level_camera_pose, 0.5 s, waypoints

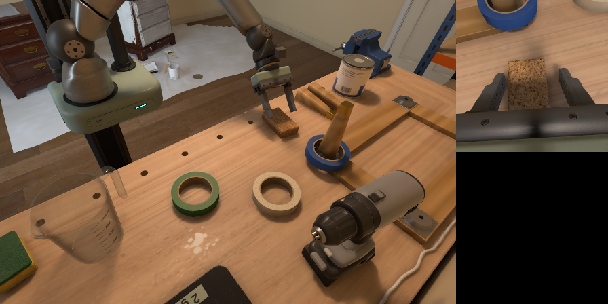R 170 454 620, 32 71 -63, -89 0 -45, 71. Camera 519, 2 71 70, 100 -3 0
R542614405532571437411500455071

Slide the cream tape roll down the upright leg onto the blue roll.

R532609378527569433407500463061
